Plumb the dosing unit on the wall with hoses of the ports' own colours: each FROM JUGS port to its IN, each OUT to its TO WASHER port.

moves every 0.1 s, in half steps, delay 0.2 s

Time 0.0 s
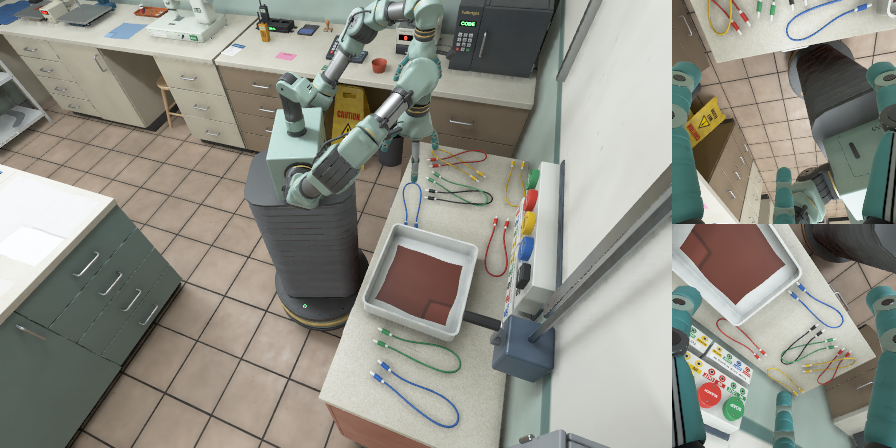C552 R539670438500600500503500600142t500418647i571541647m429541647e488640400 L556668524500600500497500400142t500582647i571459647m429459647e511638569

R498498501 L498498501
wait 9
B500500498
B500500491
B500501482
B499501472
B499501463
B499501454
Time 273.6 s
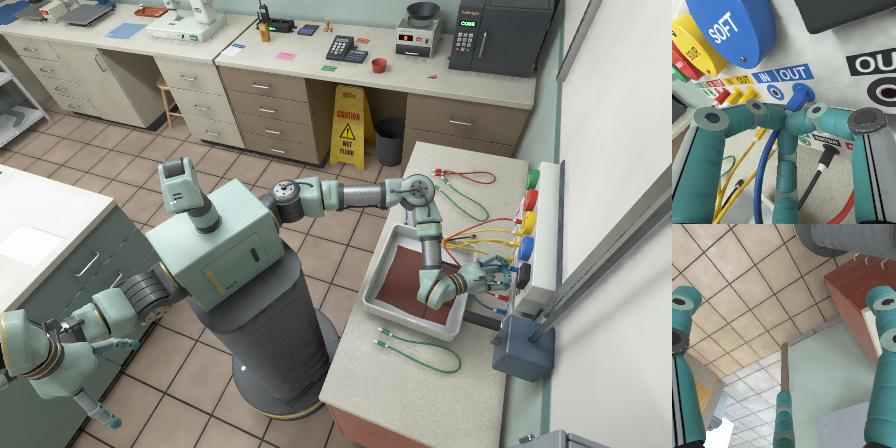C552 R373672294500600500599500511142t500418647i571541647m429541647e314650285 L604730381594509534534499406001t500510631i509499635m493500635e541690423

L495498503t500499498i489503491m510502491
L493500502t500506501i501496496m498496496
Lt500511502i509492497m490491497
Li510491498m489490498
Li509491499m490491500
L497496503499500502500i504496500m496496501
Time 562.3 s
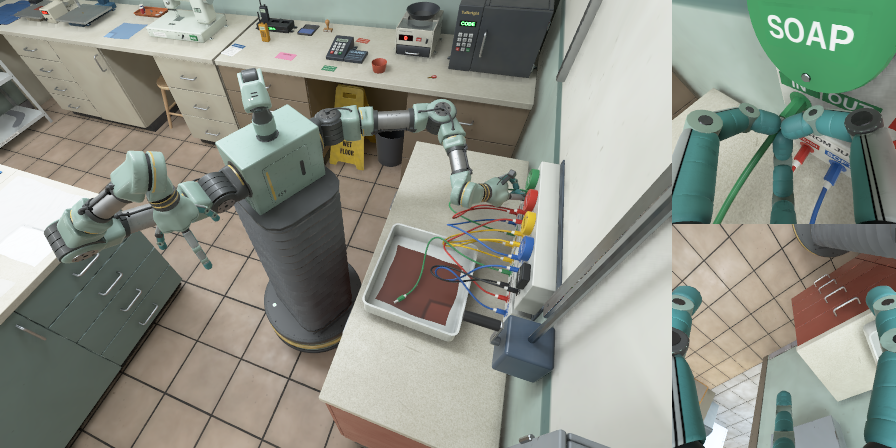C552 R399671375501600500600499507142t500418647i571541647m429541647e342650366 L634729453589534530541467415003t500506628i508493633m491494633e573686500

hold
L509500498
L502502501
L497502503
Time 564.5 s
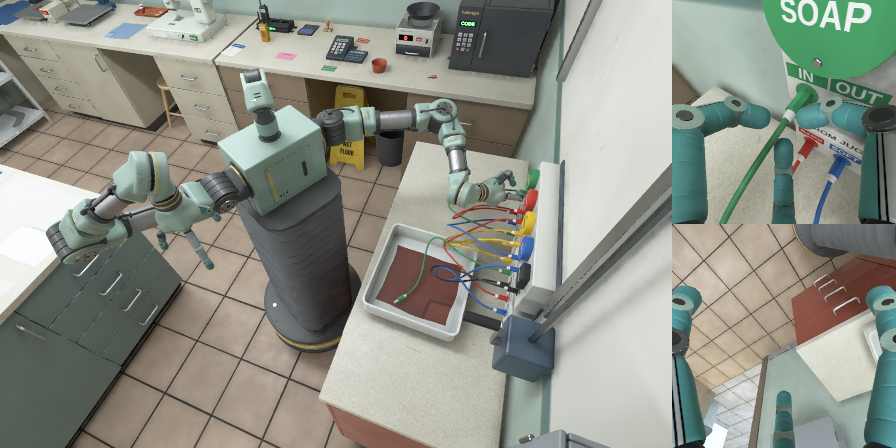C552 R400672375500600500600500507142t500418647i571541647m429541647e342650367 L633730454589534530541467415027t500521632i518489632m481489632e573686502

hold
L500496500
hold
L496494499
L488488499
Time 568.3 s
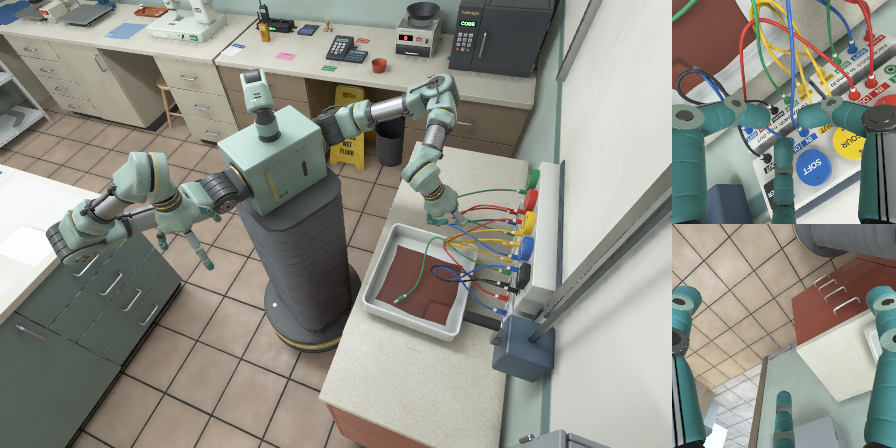C552 R400672375500600500600500507142t500418647i571541647m429541647e342650367 L568710410548588501532482593027t500521633i518489632m482489632e561648476

L429510444450408542500
L439528453456408543500
L449548460459406546500
L462568472465404548500
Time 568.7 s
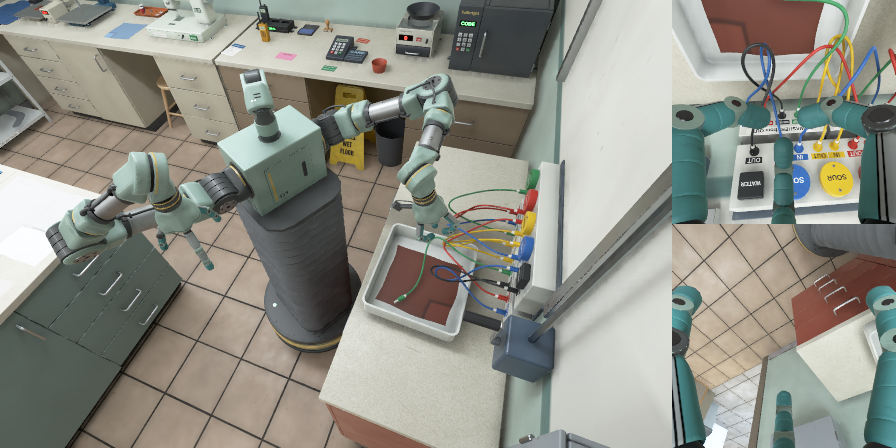C552 R400672375500600500600500507142t500418647i571541647m429541647e342650367 L555710399531595492483514597027t500521633i518489632m482489632e558645471

L473584479469404549500
L477596485477404551500
L479600486480404555500
L479602486486404556500
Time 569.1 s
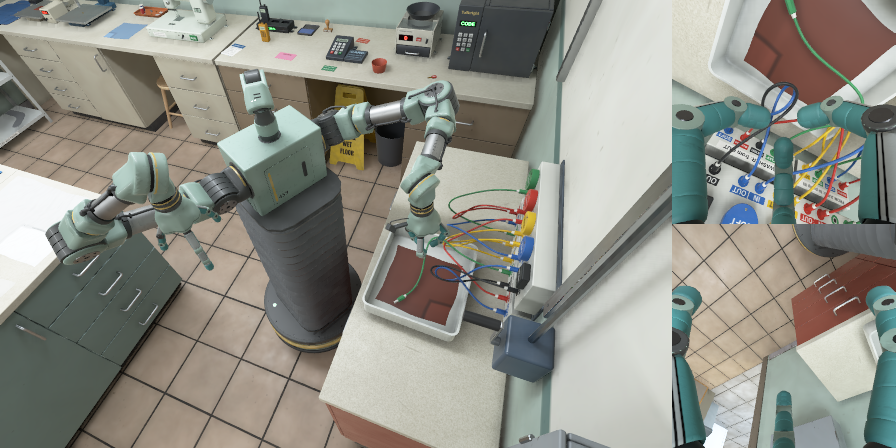C552 R400672375500600500600500507142t500418647i571541647m429541647e342650367 L547720393513598483432521570027t500521633i518489632m482489632e560650469

L481602486489404557500
L479602486495406559500
L481600486499406560500
L481602488504408564500
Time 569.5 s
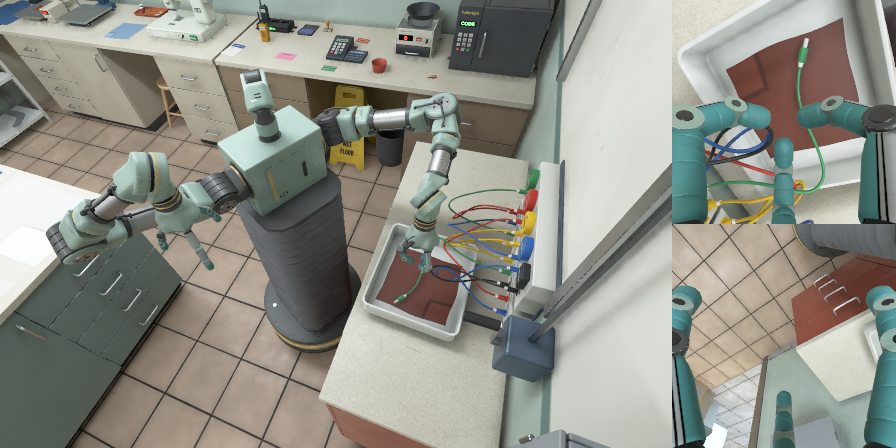C552 R400672375500600500600500507142t500418647i571541647m429541647e342650367 L543734390496597477405503530027t500521633i518489632m482489632e565661470

L481600488509412563500
L482598489512420560500
L486592490512432551500
L490580493509448540500
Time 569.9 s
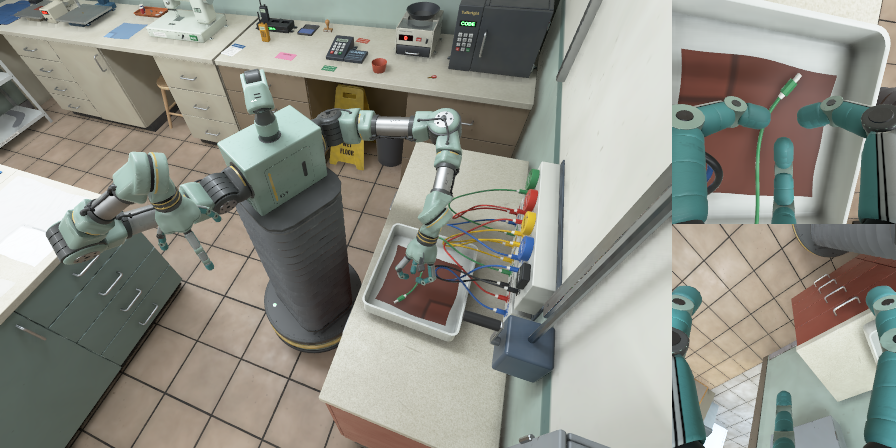C552 R400672375500600500600500507142t500418647i571541647m429541647e342650367 L539753387475592469410466473027t500521633i518489632m482489632e567674470

L492564498506464529500
L494546500503478518500
L498530501502488509500
hold
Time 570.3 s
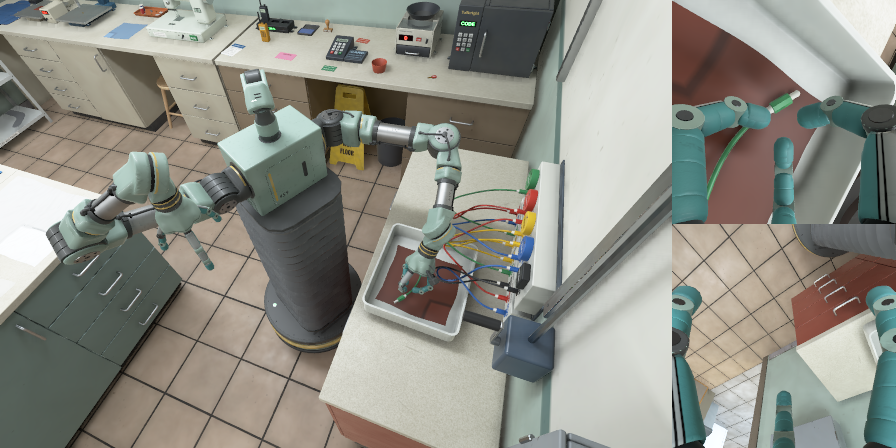C552 R400672375500600500600500507142t500418647i571541647m429541647e342650367 L537766385464586465432450446027t500521633i518489632m482489632e568686469

hold
hold
hold
L499500504
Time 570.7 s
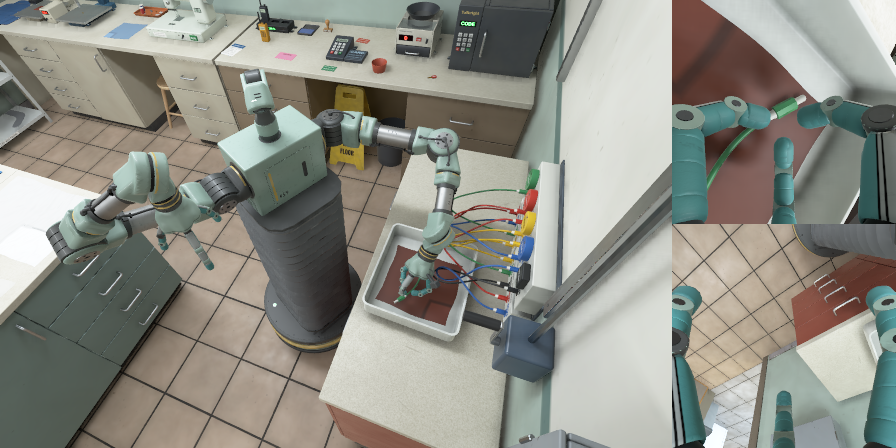C552 R400672375500600500600500507142t500418647i571541647m429541647e342650367 L537771385462585463439447441027t500521633i518489632m482489632e568689469

L499504504
L499508504
L499512504
L499512504
L499514504500502500500
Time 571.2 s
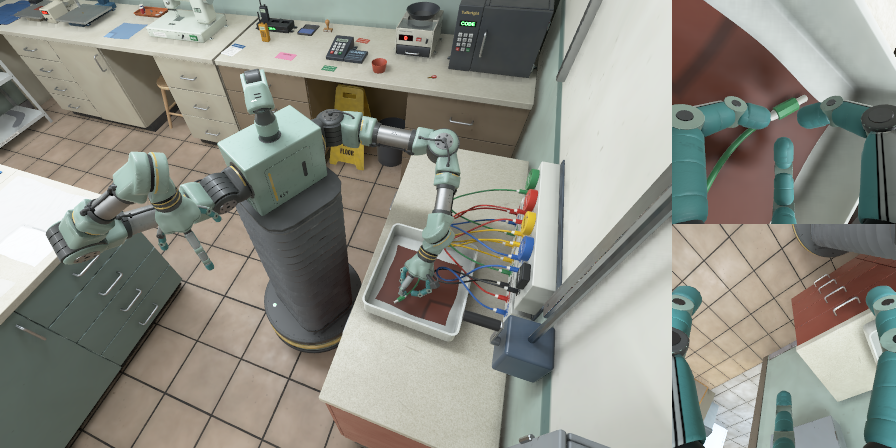C552 R400672375500600500600500507142t500418647i571541647m429541647e342650367 L537772385462585463439447441027t500521633i518489632m482489632e568689469

L499512502
L499512502
L499512502
L499514504
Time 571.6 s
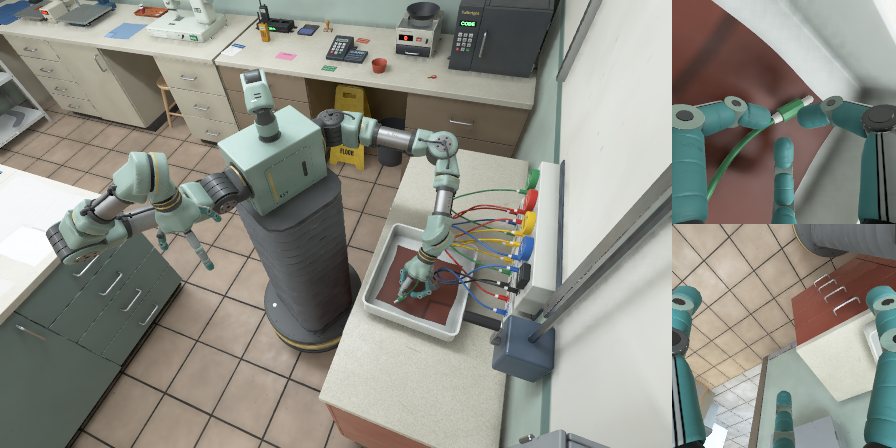C552 R400672375500600500600500507142t500418647i571541647m429541647e342650367 L537774385462585463439447441027t500521633i518489632m482489632e568691469

L499514504
L499514504
L499512502
L499512502
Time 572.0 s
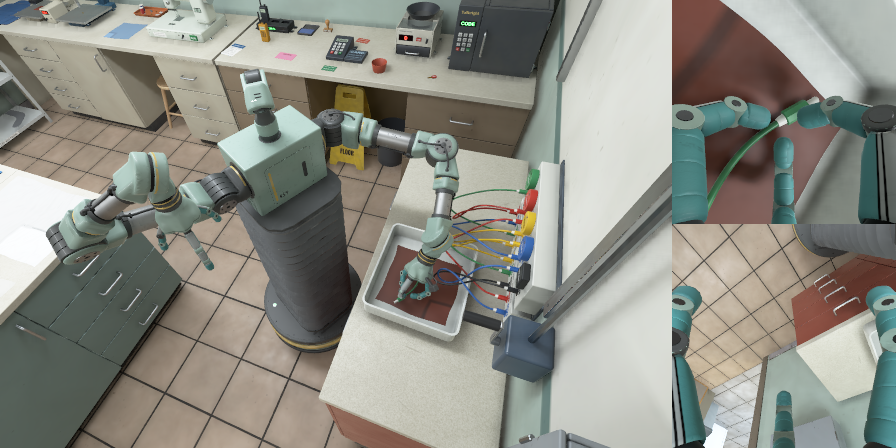C552 R400672375500600500600500507142t500418647i571541647m429541647e342650367 L536777385461585463439447441027t500521633i518489632m482489632e568693468

L499512502
L499512504
L499498502i500500501
L499496504m500500501
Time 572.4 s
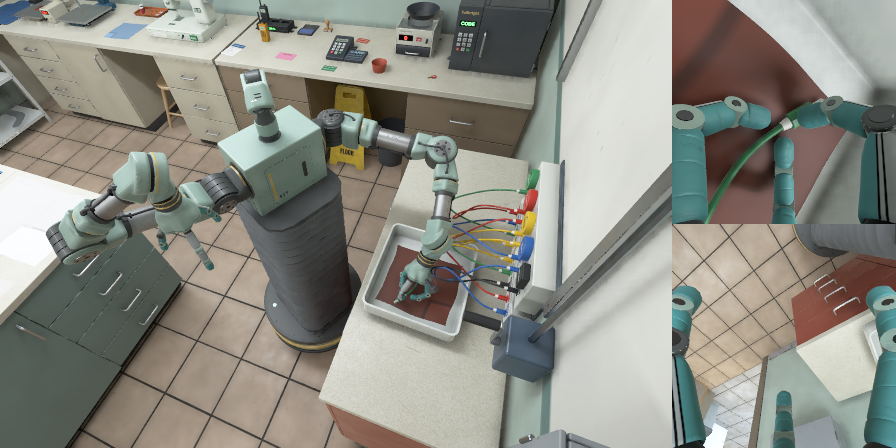C552 R400672375500600500600500507142t500418647i571541647m429541647e342650367 L537779385462585463439447441026t500521633i518490632m482490632e567695468

hold
hold
Lm500499501
hold
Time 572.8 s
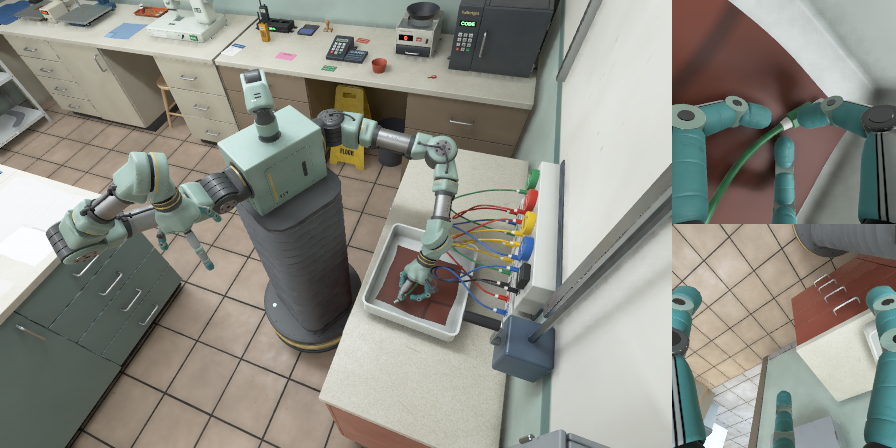C552 R400672375500600500600500507142t500418647i571541647m429541647e342650367 L537779385462585463439447441026t500521633i518490633m482490632e567695468

Lt500499500i499500501m501500501
L499500504t500495500i495502500m505502500
L499502502t500495500m505503500
L499504502t500495500i495503500m505503500
L499504502t500501500i495503500m505503500
L499506504i495503500m505503500
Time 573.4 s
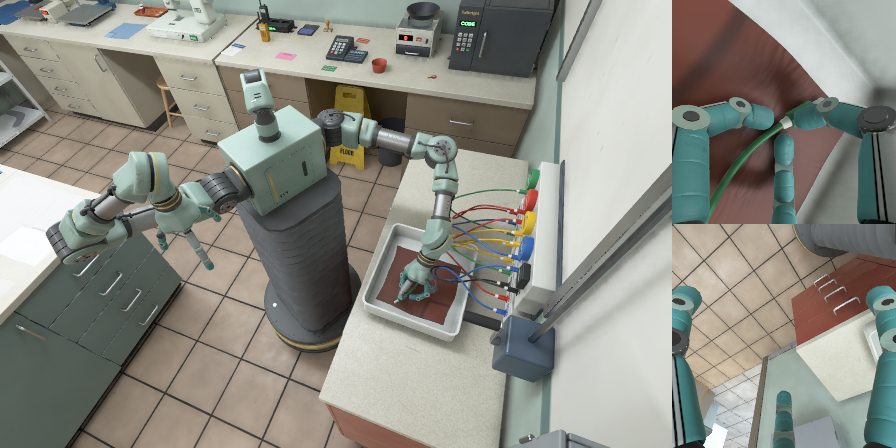C552 R400672375500600500600500507142t500418647i571541647m429541647e342650367 L536779385462585463439447441019t500517633i515491633m485491633e567695468

Li495503499m505503499
L499506502i495503499m505503499
L499506502i495503499m501500499
Li494502499
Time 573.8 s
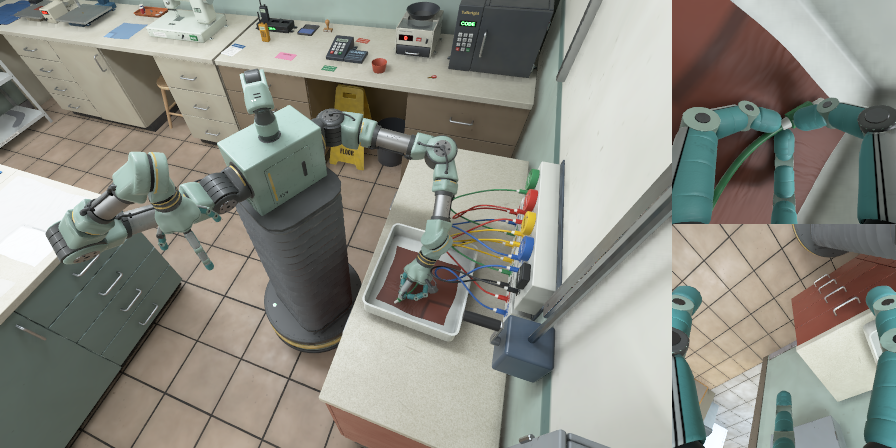C552 R400672375500600500600500507142t500418647i571541647m429541647e342650367 L536779385461585463439447442012t500518632i510495633m490495633e567695468

Lt500499500i498501498m503500498
L497504503t500496499i495503496m508503496
L497500503
L499486504498500501500t500496499
